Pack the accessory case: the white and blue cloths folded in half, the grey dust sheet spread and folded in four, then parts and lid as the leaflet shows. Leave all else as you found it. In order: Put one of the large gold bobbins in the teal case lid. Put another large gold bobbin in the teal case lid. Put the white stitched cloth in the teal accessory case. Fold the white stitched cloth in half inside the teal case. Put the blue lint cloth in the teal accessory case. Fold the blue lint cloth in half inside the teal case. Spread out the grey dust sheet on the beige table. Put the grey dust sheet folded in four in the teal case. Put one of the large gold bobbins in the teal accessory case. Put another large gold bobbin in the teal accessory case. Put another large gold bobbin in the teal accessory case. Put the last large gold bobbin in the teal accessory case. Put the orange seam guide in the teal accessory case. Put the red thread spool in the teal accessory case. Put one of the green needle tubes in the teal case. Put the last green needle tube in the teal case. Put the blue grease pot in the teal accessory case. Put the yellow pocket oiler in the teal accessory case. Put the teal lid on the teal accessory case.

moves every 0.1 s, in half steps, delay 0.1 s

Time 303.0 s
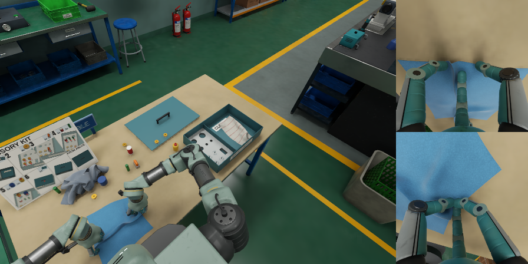C550 R444763338496600498577504564016t500477641i504487643m494490645e507684367 L403762301503600503406502535033t500536647i533481646m500500647e372680240

Rt500508499i477501487m524499486 Lt500495500
Rt500524490i465490470m535489469 Lt500495500i497502501
Rt500524488i463487465m538486464 Lt500495500i497502501
Rt500492504i494507500m507505499 Lt500495500i497502501
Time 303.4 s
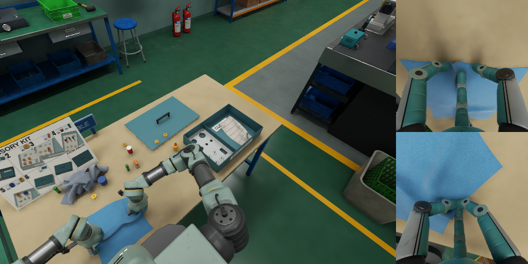C550 R444763337496600498577504564007t500483641i504491645m495494646e507684367 L403763301503600503406502535027t500530647i529483646m500500647e372680239

Rt500502501i481500489m520497488 Lt500495500i497502501
Rt500513495i469492475m532490475 Lt500495500i497502501
Rt500522489i463488466m538486465 L502504499t500495500i496502500
Ri463488466 Lt500495500i496502500
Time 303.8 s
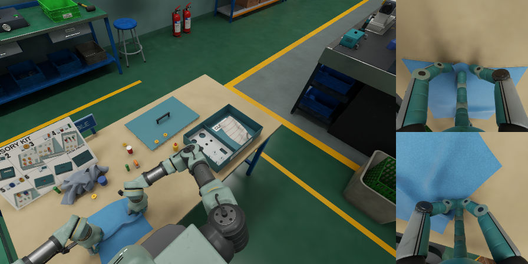C550 R444763337496600498577504564005t500483643i504493645m495495646e507684367 L403763301503600503406502535019t500524647i525485646m500500647e372680239

Rm538486465 Lt500495500i497502501
Lt500495500i497502501
Lt500495500i497502501
Lt500495500i497502501
